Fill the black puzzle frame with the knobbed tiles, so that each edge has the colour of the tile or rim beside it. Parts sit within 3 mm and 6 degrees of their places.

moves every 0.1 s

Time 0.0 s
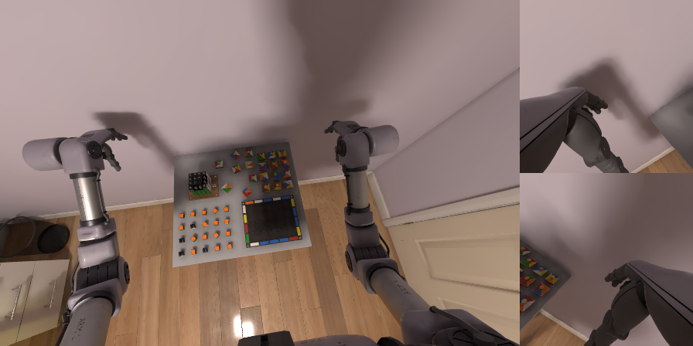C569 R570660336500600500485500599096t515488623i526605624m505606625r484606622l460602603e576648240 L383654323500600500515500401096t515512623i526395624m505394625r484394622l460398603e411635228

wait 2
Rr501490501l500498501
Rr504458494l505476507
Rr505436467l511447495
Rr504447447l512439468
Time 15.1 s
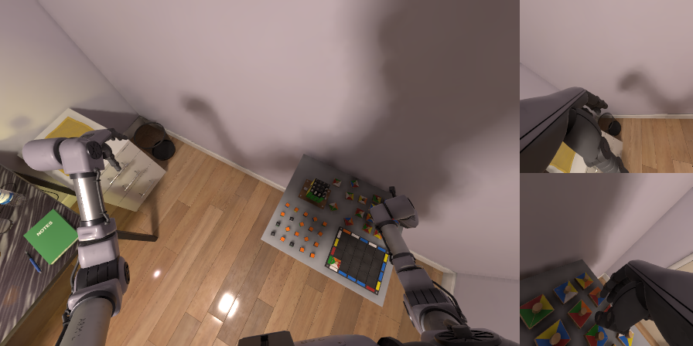C568 R650721287500600499599500490024t515527624i522566625m505566625r489540566l473538559e602642216 L379652328500600500514500401096t515512623i526395624m505394625r484394622l460398603e406634233

R539502528501481500500
R532506522500481500500
R520512515500483500500
R511514509501485500500
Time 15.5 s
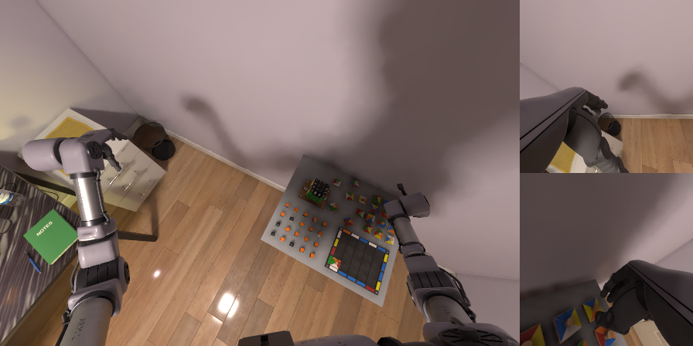C568 R663724296500600499599501516024t515527624i522566625m505566625r489540566l473538559e604639226 L379652328500600500514500401096t515512623i526395624m505394625r484394622l460398603e406634233

R503511503501491500500
hold
R499502500
hold
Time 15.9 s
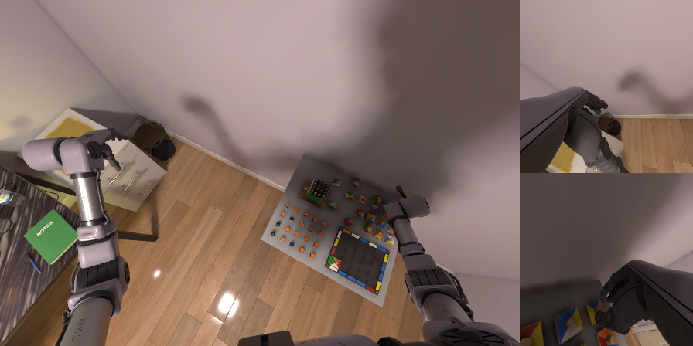C568 R663726296500600500598500521024t515527624i522566625m505566625r489540566l473538559e604639227 L379652328500600500514500401096t515512623i526395624m505394625r484394622l460398603e406634233

hold
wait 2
R500505500t500503500i500496500m500496500
R500511500t500505500i499495500m500495500
R499512501i499495500m500495500
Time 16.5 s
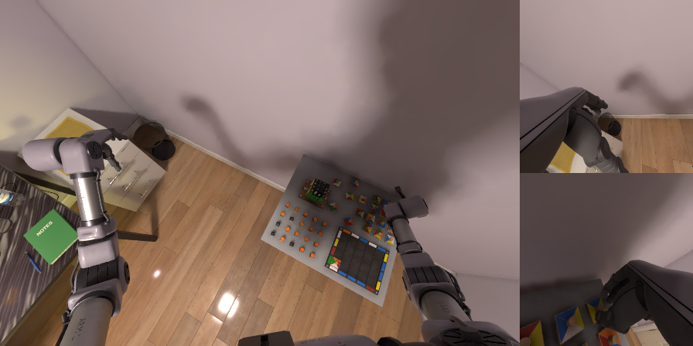C568 R663729296500600500598500521019t515530624i522563626m505563625r489540566l473538559e602640230 L379652328500600500514500401096t515512623i526395624m505394625r484394622l460398603e406634233

R500509500t500504500i499494500m500495500
Rt500504500i499494500m500495500
R500501500t500504500i499494500m500495500
Rt500504500i499494500m500495500
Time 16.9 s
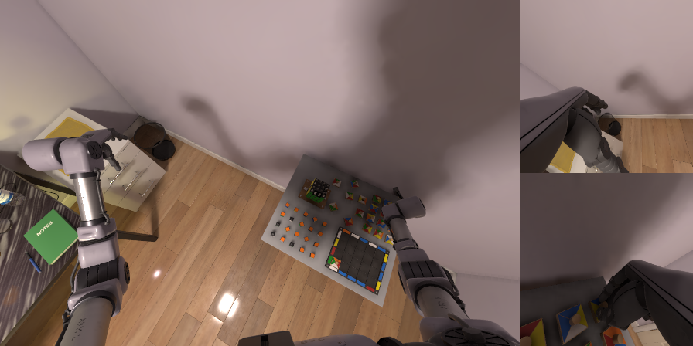C568 R663731296500600500598500521008t515534624i521557626m505557626r489540566l473538559e601640232 L379652328500600500514500401096t515512623i526395624m505394625r484394622l460398603e406634233

Rt500501500m500495500
Rt500503499i500497499m500499499
R500499499t501508498i500496498m500498498r500500498l500500499
R500489499t501511497m500498498r500500497l500500497
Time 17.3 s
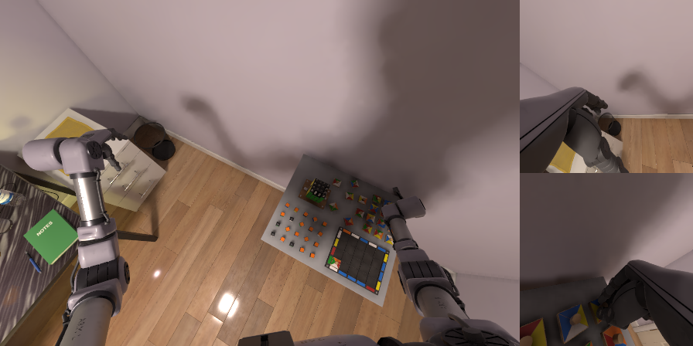C568 R663731296500600500598500521006t515534625i521555626m505555625r489540566l473538559e601640232 L378652328500600500514500401096t515512623i526395624m505394625r484394622l460398603e406634233

R498478496t501510497i500496498m500497498
R490475482500500499500i500494498m500495498r500500497
R478479467r500500497l500500498
R469489454500501500500l500500498
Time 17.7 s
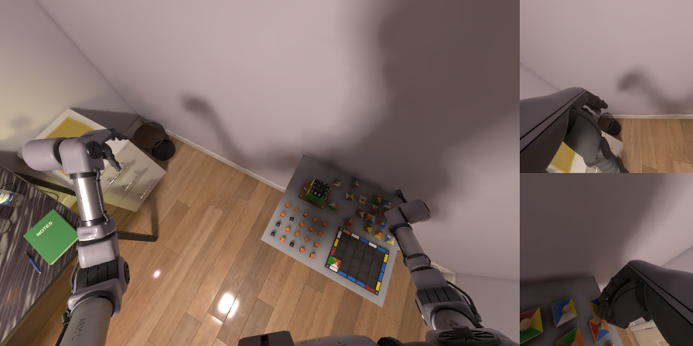C568 R658721289501600500598499521004t515536624i521555626m505555625r489540562l473538556e608637214 L378652328500600500514500401096t515512623i526395624m505394625r484394622l460398603e406634233

R466497449r500500497l500500498
R464500446500501500500l500501498
R464501446500501500500
R465501448r500501497l500501498
